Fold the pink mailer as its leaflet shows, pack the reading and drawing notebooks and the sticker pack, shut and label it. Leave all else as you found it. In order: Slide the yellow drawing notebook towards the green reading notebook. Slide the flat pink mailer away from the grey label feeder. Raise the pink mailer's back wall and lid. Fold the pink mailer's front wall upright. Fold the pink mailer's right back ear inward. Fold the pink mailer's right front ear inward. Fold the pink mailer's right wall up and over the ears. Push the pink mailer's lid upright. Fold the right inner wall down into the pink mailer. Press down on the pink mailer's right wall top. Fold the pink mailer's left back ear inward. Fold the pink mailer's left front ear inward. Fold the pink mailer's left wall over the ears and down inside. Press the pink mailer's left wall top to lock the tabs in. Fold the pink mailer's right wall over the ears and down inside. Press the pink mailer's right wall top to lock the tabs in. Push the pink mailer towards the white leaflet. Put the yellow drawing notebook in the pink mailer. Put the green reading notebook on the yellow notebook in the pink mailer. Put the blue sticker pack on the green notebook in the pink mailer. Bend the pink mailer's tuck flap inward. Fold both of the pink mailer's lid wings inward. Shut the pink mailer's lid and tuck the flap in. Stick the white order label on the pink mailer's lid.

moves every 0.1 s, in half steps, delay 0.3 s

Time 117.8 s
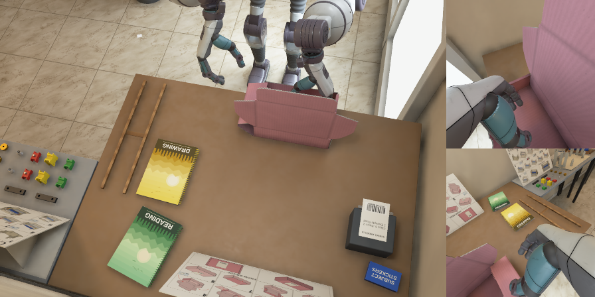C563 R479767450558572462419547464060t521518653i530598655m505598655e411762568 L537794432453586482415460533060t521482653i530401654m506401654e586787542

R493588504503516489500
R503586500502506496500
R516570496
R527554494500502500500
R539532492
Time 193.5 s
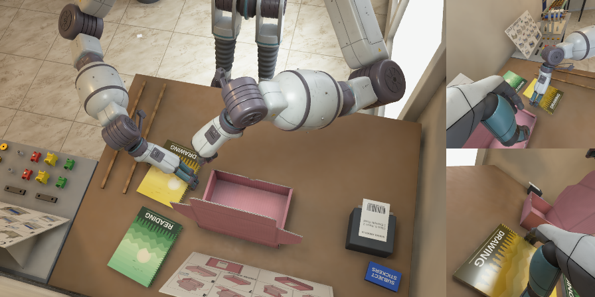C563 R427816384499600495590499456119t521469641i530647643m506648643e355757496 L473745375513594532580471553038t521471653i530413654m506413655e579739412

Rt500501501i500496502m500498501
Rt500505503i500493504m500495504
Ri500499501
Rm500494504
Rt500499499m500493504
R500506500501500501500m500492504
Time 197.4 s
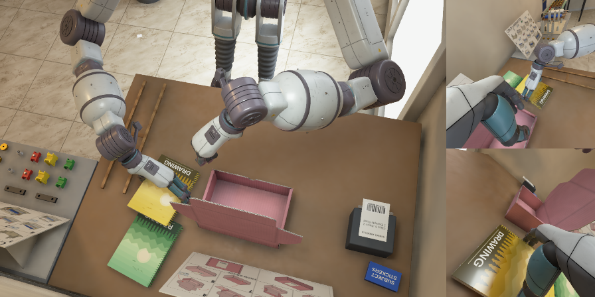C563 R423812368495599486589499455119t522474644i530642645m506643650e358756489 L473745375513594531580471553038t521471653i530413654m506413655e579739412

R499504501t500504502i500493503m500489503
Rt499502501i500497501m500496501
Rt500500499i500501500m500501500
Rt499500499i500501499m500501499
R500504500t501499499i500501499
Rt499499499m500500499
Rt499497498i500502498m500502498
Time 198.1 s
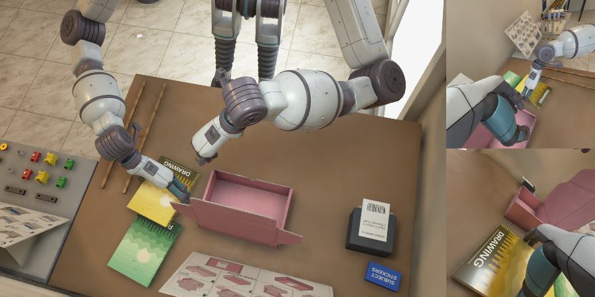C563 R423813368495599486589498455119t522473644i530643645m506644649e358756489 L473745375513594532580471553038t521471653i530413654m506413655e579739412

Rt498496497i500504496m500504497
R500500500t499495497
Rt500497499i500502499m500502498
Ri500499502m500500499
Rm500500498
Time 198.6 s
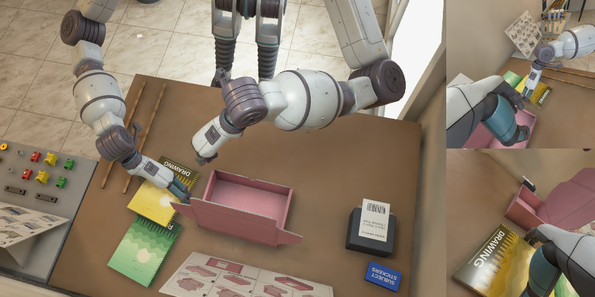C563 R423813369494599486589499455119t521471642i530646642m506647647e359756488 L473745375513594532580471553038t521471653i530413654m506413655e579739412

Rt501500500
R500504500
R500508500499500501500m500499499
R500510500m500499500
R501510501497500500500
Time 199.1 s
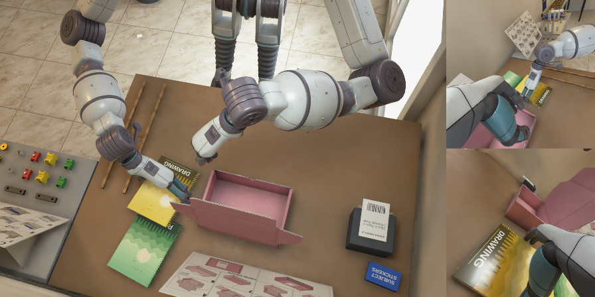C563 R423813368494599486589499455119t521469641i530647642m506649644e359756488 L473745375513594532580471553038t521471653i530413654m506413655e579739412

hold
R500504500
R499500499
hold
Ri500498501m500498501 L500500500
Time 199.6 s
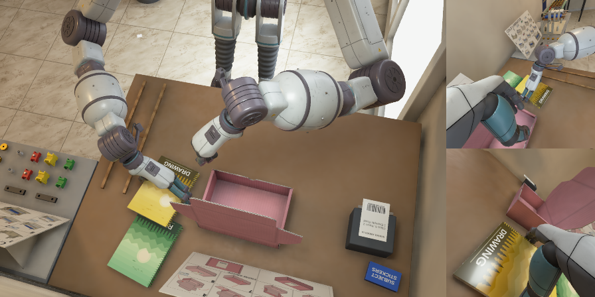C563 R423815369494599485589499455119t522469641i530647642m506648643e359757489 L473745375513594532580471553038t521471653i530413654m506413655e579739412

Ri500495504m500494504 L498492504491510502500
Ri500497502 L495484507483522508500
Ri500500499m500495504 L497480508478528509500
Rt500503502i500497502m500500499 L497480508477528510500
Rt500510505i500492504m500498500 L497480508477528510500
Rt500516507i499486506m500495500 L497482508478526509500
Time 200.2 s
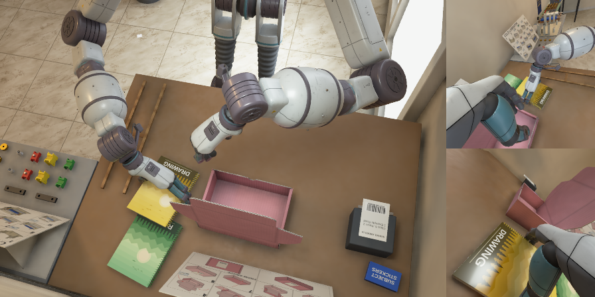C563 R423815368494599485589498455119t522469641i530645644m506644646e359757489 L473744376512596525584477549038t521471653i530413654m506413655e580739412

Rt500518507i499485505m500493501 L497490506486518505500
Rt500519507i499484506m500492502
Ri500485506m500493502
hold
R500498500 L500498500
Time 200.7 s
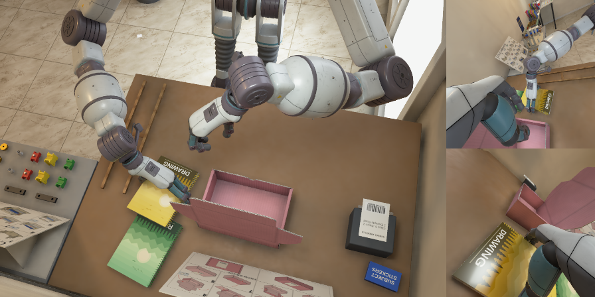C563 R423815369494599485589498455119t521471643i530644645m506642646e359757489 L472739377508600503595491531038t521471653i530413654m506413655e584738414

R501478501 L500492503493510504500
R501452504 L498484507483522508500
R501434510502506493500 L498480510478528509500
R501432516506512483500 L498480510478528509500
R501444516511516476500 L498484510477528510500
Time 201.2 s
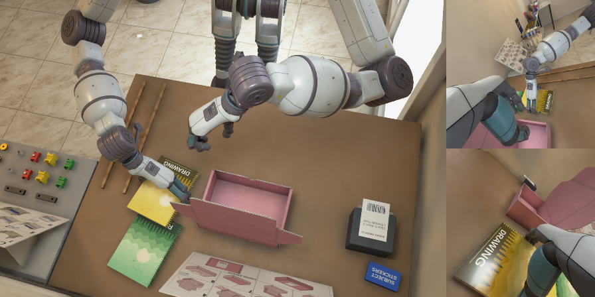C563 R423814369494599485589499455119t522472644i530644645m506643647e358756489 L472739377507600501596493528038t521471653i530413654m506413655e585738414

R498454513513518472500 L497484508477528510500
R497466514513518469500 L498484507478528509500
R497466514513518469500 L498482507478528509500
R498466515513518469500 L498482507478528509500
R499466517511520471500 L500484508478526509500
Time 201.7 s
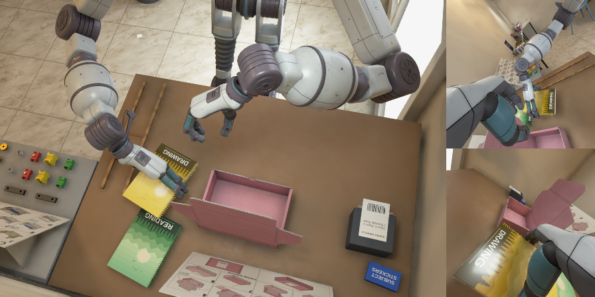C563 R424798372508599491583489445119t522472644i530644645m506643647e354754493 L470734378496598479600504502038t521471653i530413654m506413655e589739417

R498468515513520472500e489502529 L500490506487516506500
R499468514514518471500
R501468513513518469500t501516505i499483506m500492502
R504472513511518471500
R507472510511520471500
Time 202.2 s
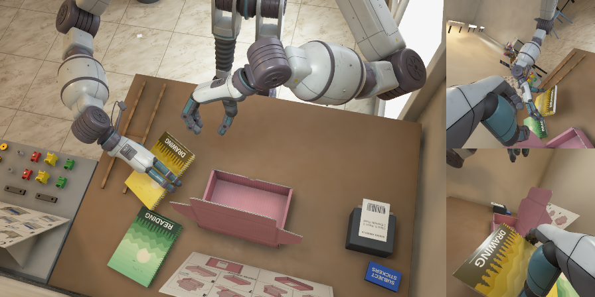C563 R424789377534594499566476429119t522472644i530644645m506643647e352756500 L469729379482591464597510478038t521471653i530413654m506413655e594739419

R511472509511520471500
R515474508513518469500
R517476506511518471500t498515505
R521478505513518472500
R524478502513520472500
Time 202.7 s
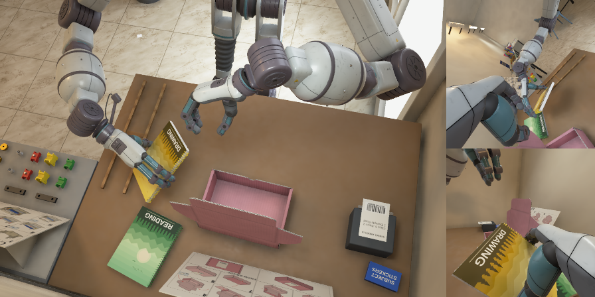C563 R426781380558581501545469416119t523473644i530644645m506643647e352759508 L469729379482591464597510478038t521471653i530413654m506413655e594739419

R528478501513520469500
R534482499511518471500
R538484495511518471500
R543484493511518471500
R546486491511520471500
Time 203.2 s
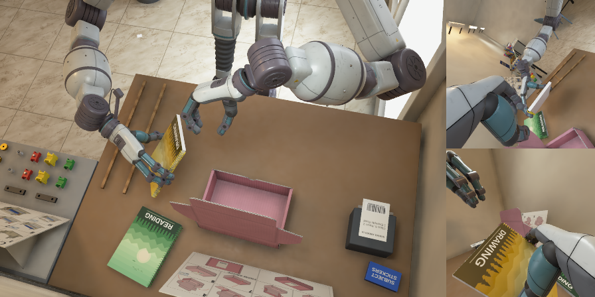C563 R433774381578563498521471407119t522473644i530644645m506643647e355764514 L469729379482592464597510478038t521471653i530413654m506413655e594739419

R549486488511520471500e525522507
R553488490511520471500
R554488488511520471500
R557490488511518471500
R556488487511518471500 L499502499
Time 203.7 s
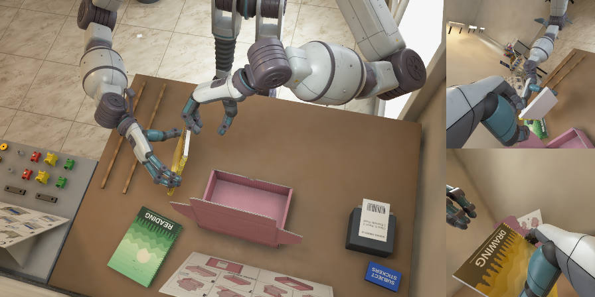C563 R445769378591541489497480402119t521473644i530644645m506643647e362770517 L469729379482592464597510478038t521471653i530413654m506413655e594739419

R556488487513520472500 L489522494
R554490488513520472500 L477548486
R536492492508512482500 L477556483
L484550482
R499498499 L488542481
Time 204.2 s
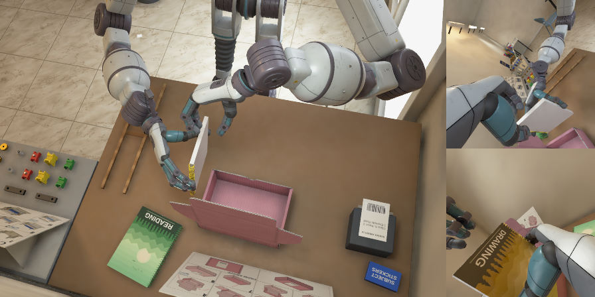C563 R460765374596517476477495403119t521473644i530644645m505643647e375780518 L468731379482592464597510478038t521471653i530413654m506413655e593740420

L489540485
L493526493
Rt500513505i500482507 L500510497
hold
hold
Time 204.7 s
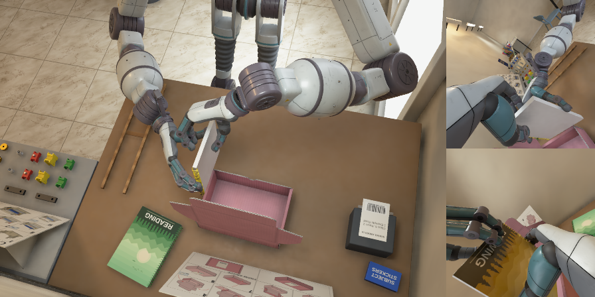C563 R464763373595510471471500404119t521473644i530644645m505643647e383785519 L464744374482592464597510478038t521471653i530413654m506413655e591745422

L499500501t500499500m500502500
R500500500 Lt500496500i500504500m500505500
Lm500505500
Lt500496500i500504500m500505500
Lt500497500i500504500m500505500
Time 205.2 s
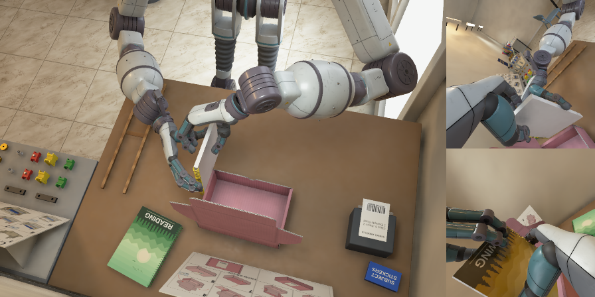C563 R465763373595511471471500404119t521473644i530644645m506643647e383785519 L464745374482592464597510478038t521471653i530413654m506413655e591746422

Lt500497500i500504500m500505500
Lt500497500i500504500m500505500
Lt500497500i500504500m500505500
Rt502513504i500481506m500491502 Lt500496500i500504500m500505500
Lt500496500i500504500m500505500
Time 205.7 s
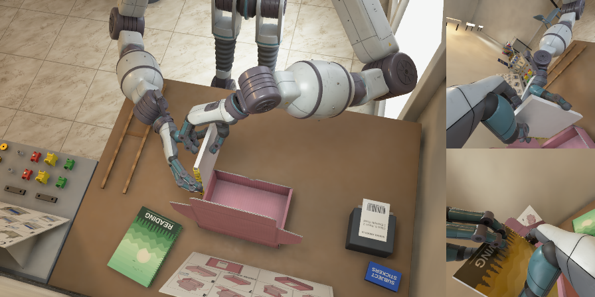C563 R465764373595511471471500404119t521473644i530644645m506643647e383785519 L464745374482592464597510478026t522466653i529419654m506421655e591746422

Lt500496500i500504500m500506500
Lt500496500i500504500m500506500
Lt500496500i500504500m500501499
Lt500501500i500504500m500500499
Li500505500
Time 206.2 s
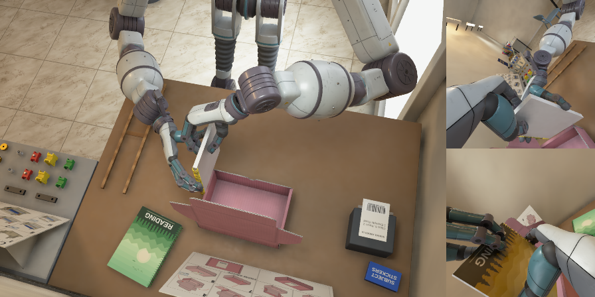C563 R465764373595511471471500404119t523473644i530644645m505643647e383785519 L464745374482592464597510478014t522461653i529425654m506429655e591746422

Rt499512505i500482507 Li500505500
Li500505500
Lt500495499i500502499m500502499
Lt501485496i500507497m501504498
Lt502476493i500512495m501507497
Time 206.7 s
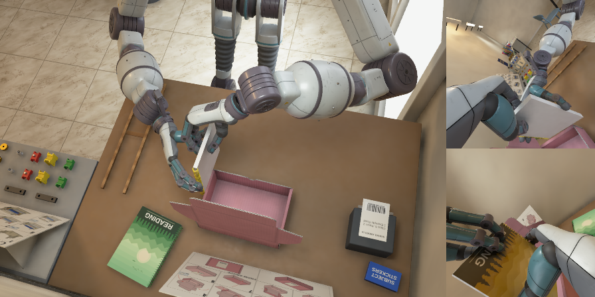C563 R465764373595511472471500404119t523473644i530644645m505643647e383785519 L464745374482592464597510478011t522462653i529431655m505429655e590746422

Lt502475491i500515493m501508496
Lt502475491i499516493m500509496
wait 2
Lm501509496
Rt499513504i500481506
hold
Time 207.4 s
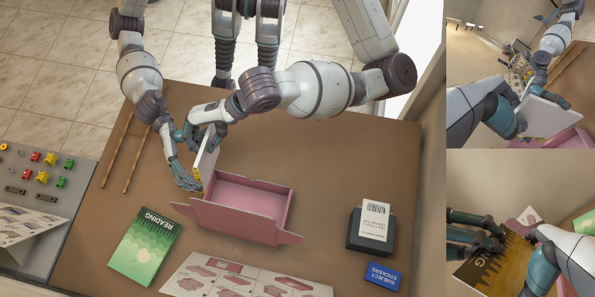C563 R465763373595510472471500404119t522472644i530644645m505642647e383785519 L464745374482592464597510478006t521458653i529433654m506430654e591746422

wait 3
Rt498506502i500490504m500495501
Rt500501500i500499500m500499500
Rt500499500i500501500m500501500
Rt500499499i500500499m500500499
Rt499498499m500500499
Rt499498499i500500499m500500499
Rt498495497i500504497m500504497
Rt498491492i500508493m500507493
Rt499491489i500509492m500511490
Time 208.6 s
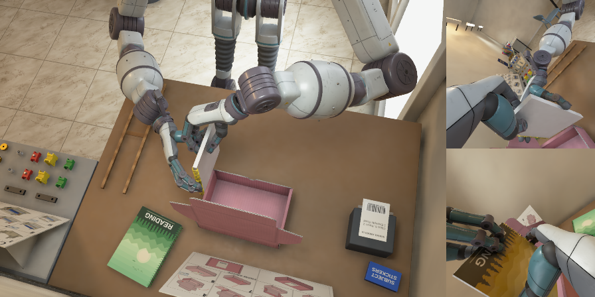C563 R465763373595511472471500404119t522471643i530647643m505645645e383785519 L464745374482592464597510478006t521458653i529433654m506430654e590746422

Rt501495494i500505495m500507494
hold
Rt502500500
Rt501500500
hold
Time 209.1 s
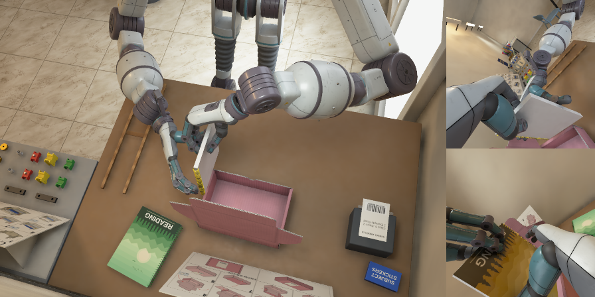C563 R465763373595511472471500404119t519461634i530655635m505655636e383785519 L464745374482592464597510478005t522458653i529433654m506431654e591746422

L500498500
hold
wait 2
R481498506
R440494520
R408492530501504501500
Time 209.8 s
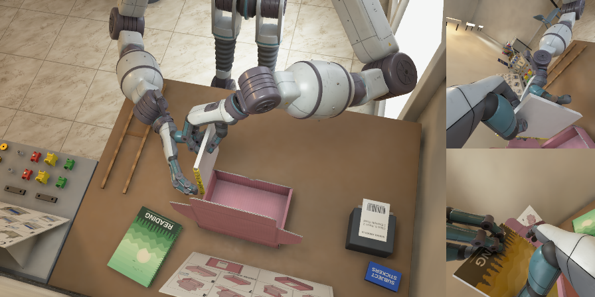C563 R465763373595511471471500404119t521461634i530655635m505655636e383785519 L464745374482592464597510478005t522458653i529433654m506431654e590746422

R407494531507512505500 Lt504476491m500509496
R429498527512520508500
R458502519516524512500
R474506513519528515500 L506500489
R481508509520530516500 L506504468
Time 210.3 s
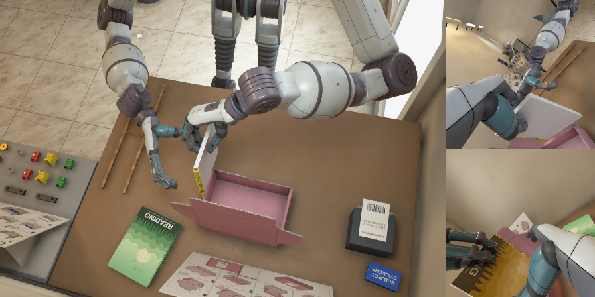C563 R449762378594513468467502406119t521461634i530655635m505655636e373780527 L464745374482592464597510478005t522458653i529433654m506431654e591746422

R481510509520532516500 L504508451
R480510508520532516500 L504508445
R481508506520532516500 L504510445
R483508508520532516500 L505508446
R485508508520532516500 L506506456t502476491
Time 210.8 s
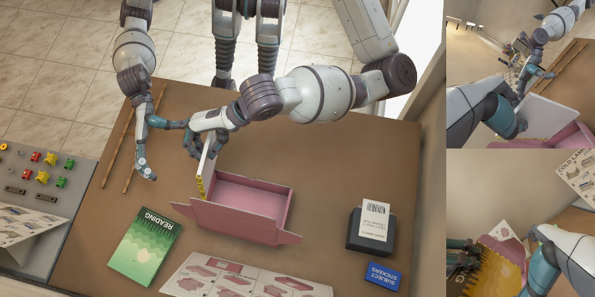C563 R440765381580531449444511418119t521461634i530655635m505655636e392790536 L465746368482592464597510478005t523458653i529433654m506432654e590745421

R484508506520530516500e539510475 L504502478
R484508506520530516500e511502468 L500500494
R483508508520532516500e510500464
R484508506520532516500e498496456
R486506505520530516500e497496449
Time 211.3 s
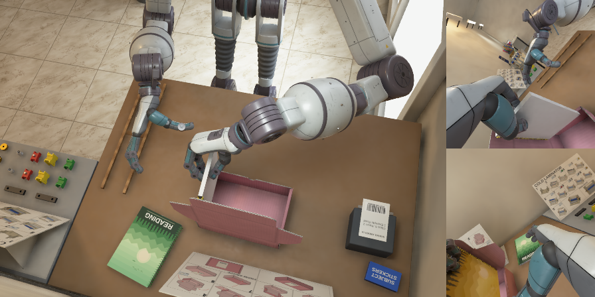C563 R433768382558551437422515440119t521461634i530655635m505655636e410796532 L466749356482592464597510478005t522458653i529433654m506432654e587744419

R484508504520530516500e532502449
R486510502522530515500e557506450
R487508504522530515500e552500447
R487510504522530515500e536496445
R486510502520532516500e529494446
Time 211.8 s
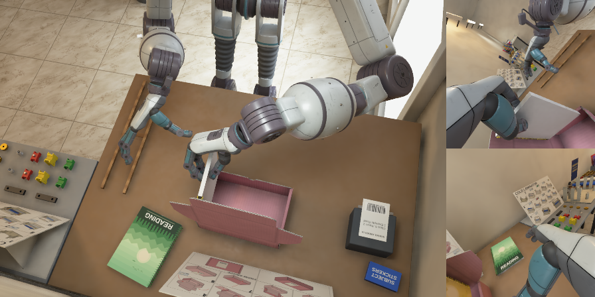C563 R427771384531569435406511467119t521461634i530655635m505655636e412796522 L465749356483592464597510478005t522458653i529433654m506432654e587744419

R484510501520532516500e527492443
R486510502522530515500e522490444 Lt501476491
R486510502522530515500
R490506501518526514500
R496504501
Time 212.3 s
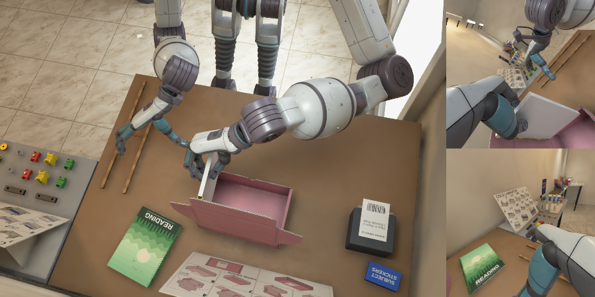C563 R421774385503583444400501496119t521461634i530655635m505655636e422795509 L466748356482592464597510478005t522458653i529433654m506432654e587744419

hold
R500500500501500501500
R500498500
hold
L503508500
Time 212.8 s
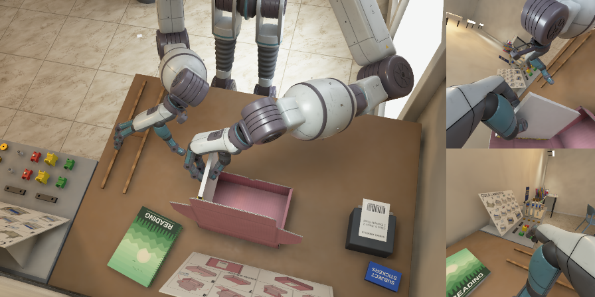C563 R418777386488588454401492512119t521461634i530655635m505655636e426793501 L466749356482592464597510478005t522458653i529433654m506431654e587744419

L508530500
L508548500
L501556501
L493560504
L487562506
